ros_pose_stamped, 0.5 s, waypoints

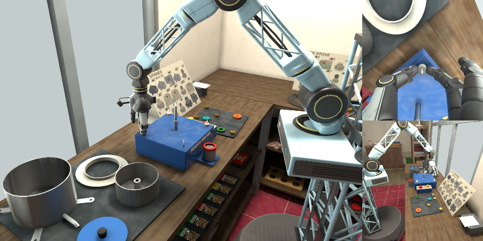R 758 -38 131, 0 0 -100, 46 -89 0, 17, tips 0 -22 175, 30 95 176, 0 18 177, -30 95 177. Base. Camera 376 1023 755, 17 -87 -46, -98 -20 1
pose: {position: {x: 0.7575, y: -0.0382, z: 0.1313}, orientation: {x: -0.972, y: -0.237, z: -0.002, w: 0.002}}
gripper: {position: 0.0165}
thumb: {thumb_x: 0.0000, thumb_y: -0.0221, thumb_z: 0.1754}
index: {index_x: 0.0303, index_y: 0.0947, index_z: 0.1763}
middle: {middle_x: 0.0000, middle_y: 0.0178, middle_z: 0.1774}
ring: {ring_x: -0.0303, ring_y: 0.0947, ring_z: 0.1766}
base: {forward: 0.0000, left: 0.0000, turn_left: 0.000}

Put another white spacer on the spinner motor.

pose: {position: {x: 0.7576, y: -0.0381, z: 0.1312}, orientation: {x: -0.967, y: -0.254, z: -0.002, w: 0.002}}
gripper: {position: 0.0248}
thumb: {thumb_x: 0.0000, thumb_y: -0.0277, thumb_z: 0.1756}
index: {index_x: 0.0303, index_y: 0.0946, index_z: 0.1764}
middle: {middle_x: 0.0000, middle_y: 0.0226, middle_z: 0.1778}
ring: {ring_x: -0.0303, ring_y: 0.0946, ring_z: 0.1767}
